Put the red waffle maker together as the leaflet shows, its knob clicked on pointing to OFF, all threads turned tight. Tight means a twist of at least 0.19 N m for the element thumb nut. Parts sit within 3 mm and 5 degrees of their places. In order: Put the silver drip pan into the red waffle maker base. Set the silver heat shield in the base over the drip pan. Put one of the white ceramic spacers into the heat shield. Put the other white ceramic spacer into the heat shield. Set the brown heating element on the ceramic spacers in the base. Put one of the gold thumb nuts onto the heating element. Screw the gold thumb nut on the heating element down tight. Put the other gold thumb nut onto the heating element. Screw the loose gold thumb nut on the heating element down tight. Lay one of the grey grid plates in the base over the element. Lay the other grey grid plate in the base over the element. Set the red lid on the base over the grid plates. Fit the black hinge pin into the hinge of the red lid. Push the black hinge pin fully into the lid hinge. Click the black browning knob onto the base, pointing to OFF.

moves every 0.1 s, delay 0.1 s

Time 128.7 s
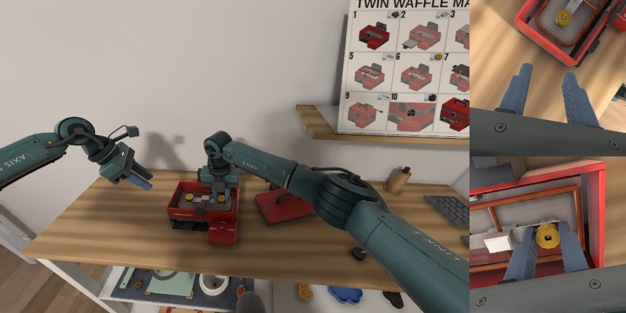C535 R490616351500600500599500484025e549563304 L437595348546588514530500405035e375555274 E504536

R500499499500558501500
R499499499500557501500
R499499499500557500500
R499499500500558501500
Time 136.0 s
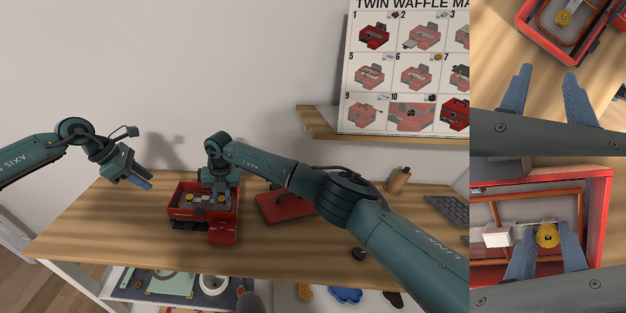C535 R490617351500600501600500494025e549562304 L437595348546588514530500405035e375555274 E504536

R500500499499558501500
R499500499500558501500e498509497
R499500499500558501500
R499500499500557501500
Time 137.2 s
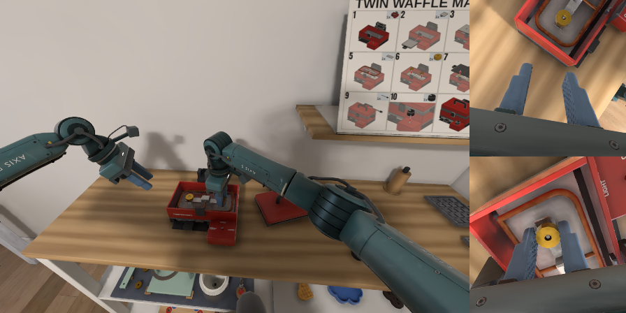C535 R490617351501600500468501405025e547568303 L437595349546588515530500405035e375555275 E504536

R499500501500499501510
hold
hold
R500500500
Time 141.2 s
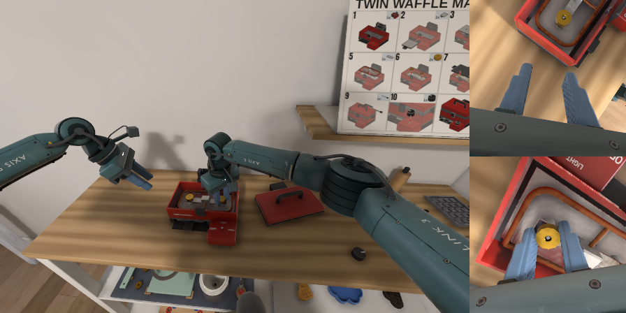C535 R490617351500600501422501437025e550556306 L437595348546588514530500405035e375555275 E504536

R500500500499537500500
R500500501500553500500
R500500501500557501500
R500500501500558501500
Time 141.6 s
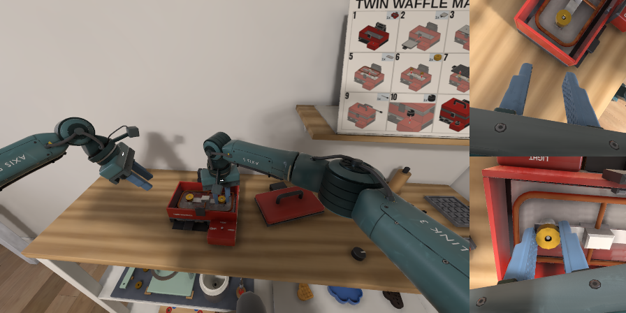C535 R490617351501600500400500490025e549556306 L437595349546588515530500405035e375555275 E504536

R501499502500558500500
R501499501500558500500
R501499501500558500500
R502499501500558500500e501506499
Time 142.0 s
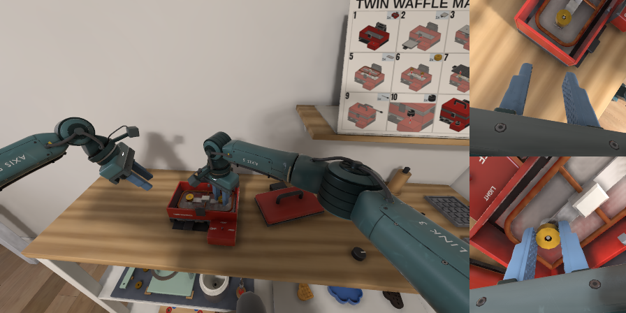C535 R490617351500600499429500570025e549557306 L437595348546588514530500405035e375555275 E504536

R502499501501558500500
R502499501501559500500
R502499500500558500500
R502499500500558500500
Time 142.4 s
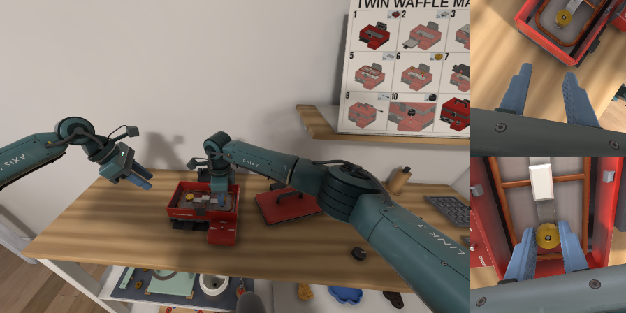C535 R490617351500600500509500600025e549559305 L437595348546588514530500405035e375555275 E504536

R502499500500558500500
R502499500500558500500
R502499499500558500500
R502499499500558500500
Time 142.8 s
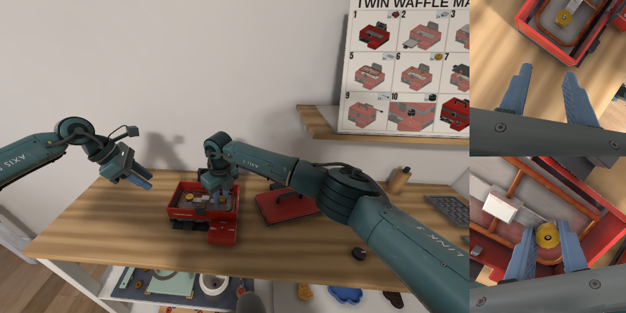C535 R490617351500600500582500557025e549560305 L437595348546588514530500405035e375555274 E504536

R501499499500558500500
R501499499499558500500e496507498
R501499499499558500500
R500499499500558500500
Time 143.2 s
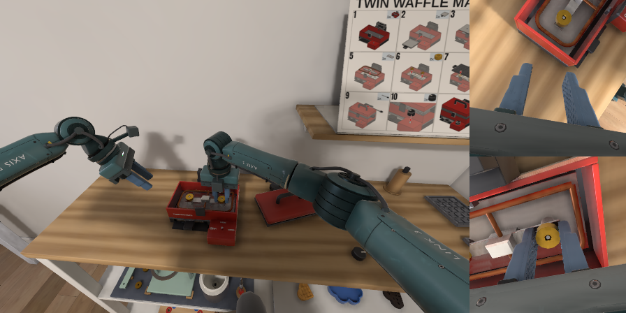C535 R490617351500600500596500474025e549562304 L437595348546588514530500405035e375555274 E504536

R500499499500558500500
R500499499500558501500
R500499500500557501500
R500499500500557500500
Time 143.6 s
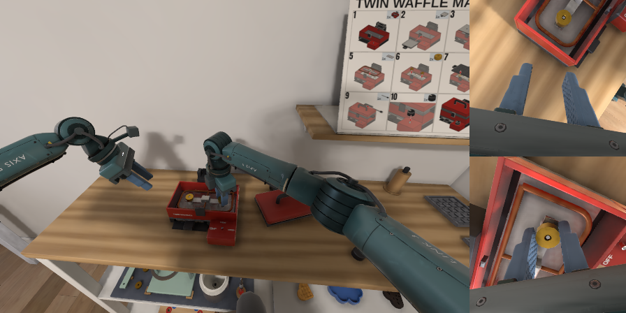C535 R490617351501600500541500409025e548565304 L437595348546588514530500405035e375555274 E504536

R499499500500558500500
R499499500500545501500
R499499501500522501500
hold
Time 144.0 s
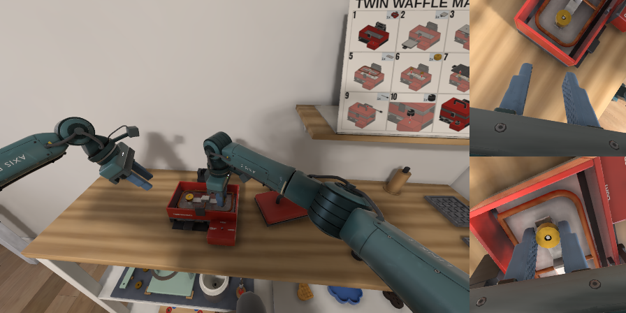C535 R490617351501600499471500404025e547567303 L437595348546588514530500405035e375555275 E504536

hold
R499499501500499500510
hold
hold
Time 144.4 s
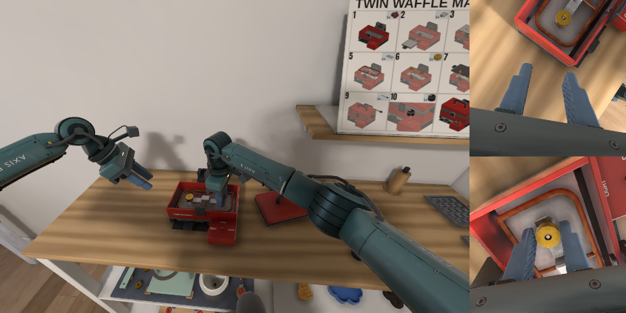C535 R490617351501600499469500405032e546567303 L437595348546588515530500405035e375555275 E504536

hold
R501500500500496500500
R501500500500476500500
R500500500500454500500e502499500
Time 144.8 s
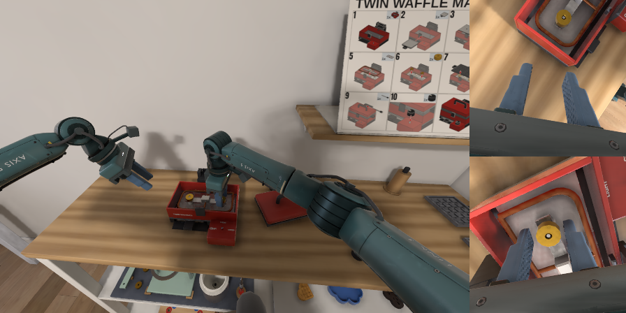C535 R490617351501600499476499403035e546567303 L437595348546588514530500405035e375555275 E504536

R500500499500444500500
R501501499500442500500
R501500500500442500500
R500500500500442500500
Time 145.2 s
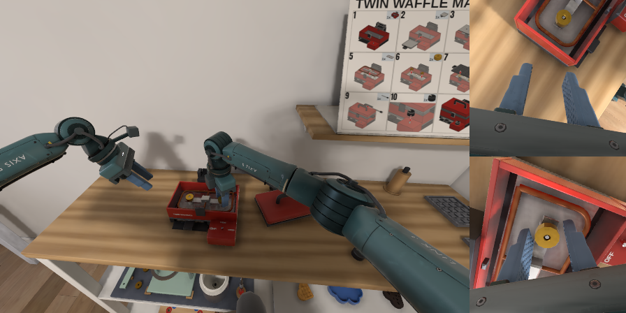C535 R491617351501600500556499417035e548565303 L437595348546588515530500405035e375555275 E504536

R500500500500442499500
R500500500500442499500
R500500500500442500500
R500500500500442500500
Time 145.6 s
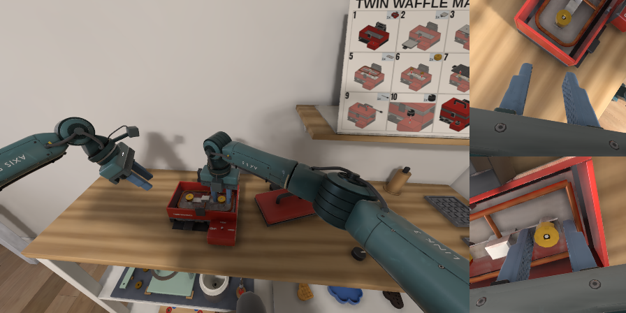C535 R490617351501600500600499491035e548562304 L437595348546588514530500405035e375555275 E504536

R500500500500442500500
R500500500500442500500
R500500500500442500500
R500500500500442500500
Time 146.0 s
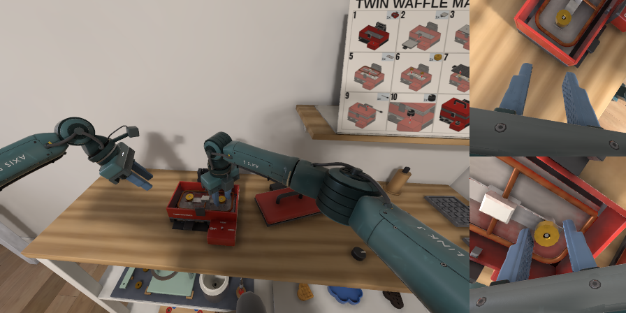C535 R490617351500600500571500571035e549560305 L437595348546588514530500405035e375555275 E504536

R500500500500442500500
R500500500500443500500e500500500
R500500499500442499500
R500500499500446499500
